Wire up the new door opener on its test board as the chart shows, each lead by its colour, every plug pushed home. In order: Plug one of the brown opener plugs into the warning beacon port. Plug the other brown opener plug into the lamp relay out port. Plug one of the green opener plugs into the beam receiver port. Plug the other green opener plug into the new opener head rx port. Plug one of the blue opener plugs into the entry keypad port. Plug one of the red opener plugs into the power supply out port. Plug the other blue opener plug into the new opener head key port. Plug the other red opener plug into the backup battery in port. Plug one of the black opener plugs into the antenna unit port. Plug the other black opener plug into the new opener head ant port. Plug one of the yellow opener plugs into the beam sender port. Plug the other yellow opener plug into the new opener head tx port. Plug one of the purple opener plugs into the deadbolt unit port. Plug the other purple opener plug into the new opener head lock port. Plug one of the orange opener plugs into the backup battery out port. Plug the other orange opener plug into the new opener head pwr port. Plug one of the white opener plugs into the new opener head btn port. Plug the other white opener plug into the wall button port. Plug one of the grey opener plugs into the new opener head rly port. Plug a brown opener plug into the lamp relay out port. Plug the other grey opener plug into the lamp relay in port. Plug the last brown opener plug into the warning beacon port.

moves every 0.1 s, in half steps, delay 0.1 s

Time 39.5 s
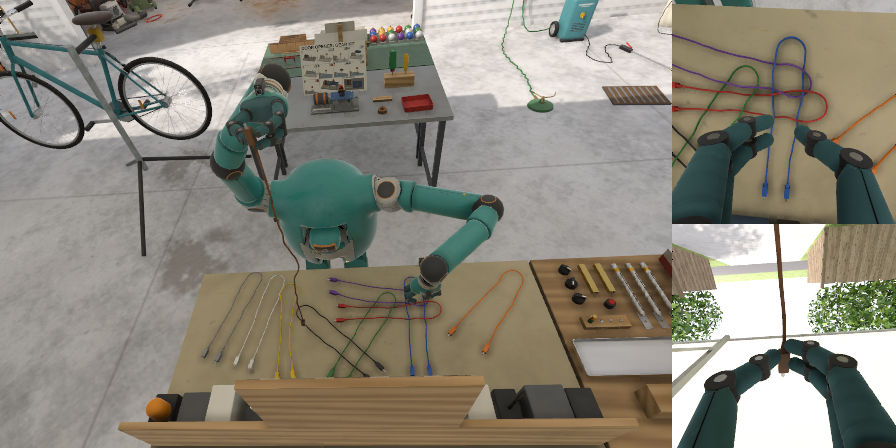C548 R458583372499491400600500499005t500488645i512509646m488511647e412645441 L543762400495597522600505500022t500520645i512481646m488481646e596709441

hold
hold
hold
hold
hold
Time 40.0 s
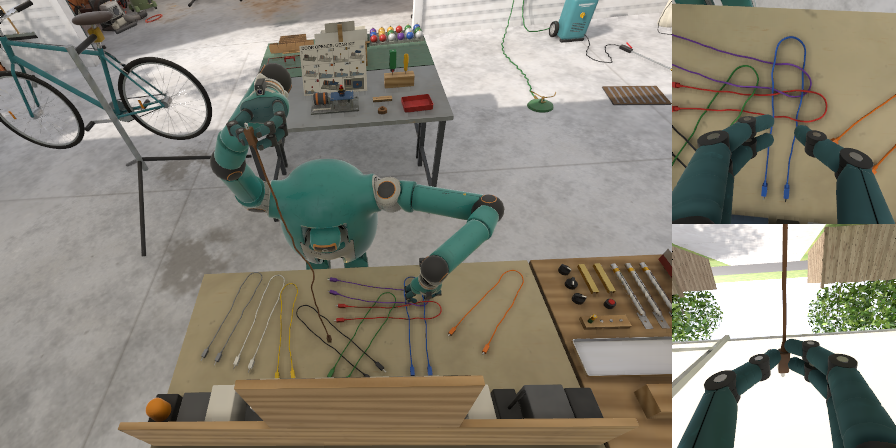C548 R458583372499491400600500499005t500488645i512509646m488511647e412645441 L543762400495597522600505500022t500520645i512481646m488481646e596709441

hold
hold
hold
hold
hold
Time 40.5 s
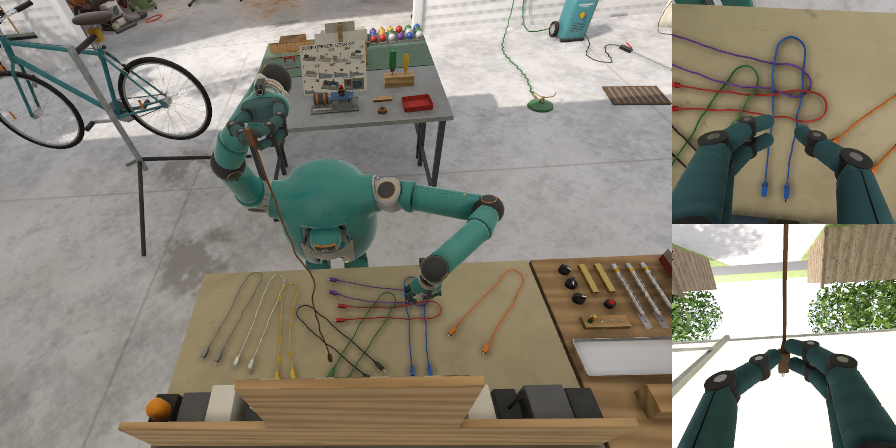C548 R458583372499491400600500499005t500488645i512509646m488511647e412645441 L543762400495597522600505500022t500520645i512481646m488481646e596709441

hold
hold
hold
hold
hold
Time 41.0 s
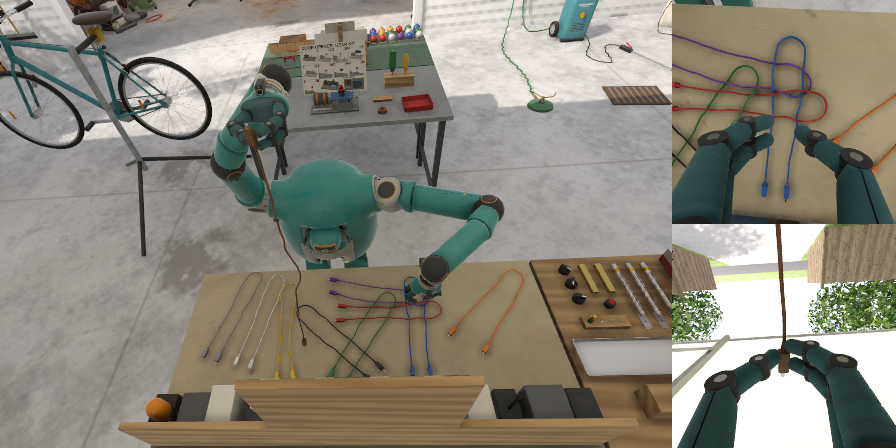C548 R458583372499491400600500499005t500488645i512509646m488511647e412645441 L543762400495597522600505500022t500520645i512481646m488481646e596709441

hold
hold
hold
hold
hold
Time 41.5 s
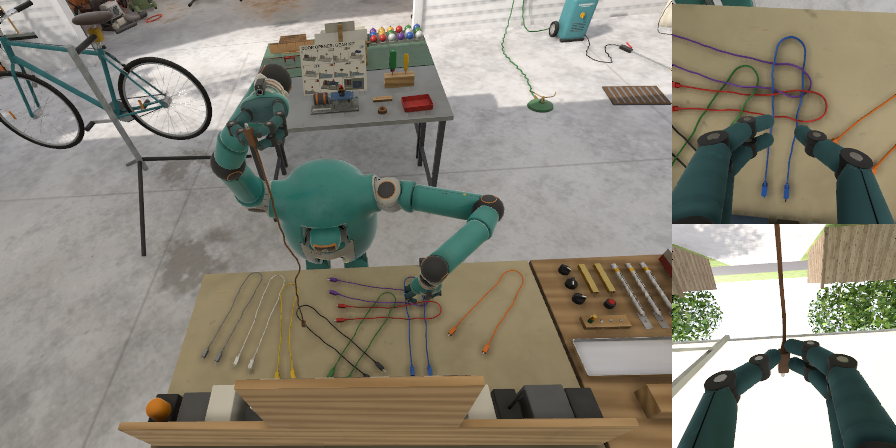C548 R458583372499491400600500499005t500488645i512509646m488511647e412645441 L543762400495597522600505500022t500520645i512481646m488481646e596709441

hold
hold
hold
hold
hold
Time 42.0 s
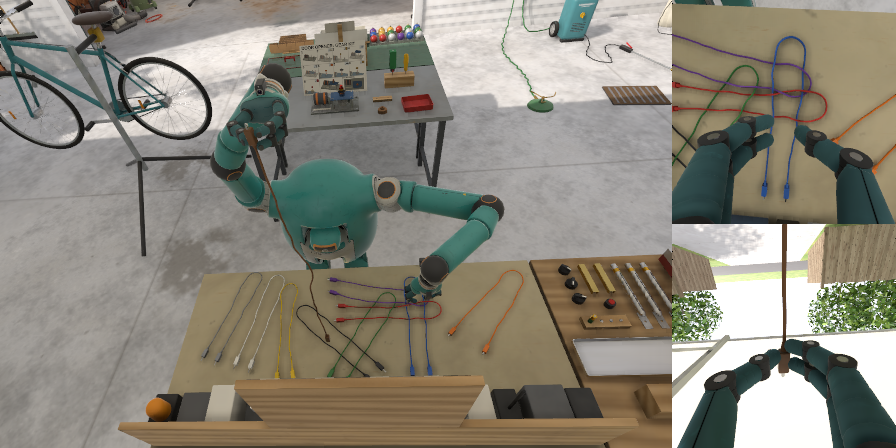C548 R458583372499491400600500499005t500488645i512509646m488511647e412645441 L543762400495597522600505500022t500520645i512481646m488481646e596709441

hold
hold
hold
hold
hold
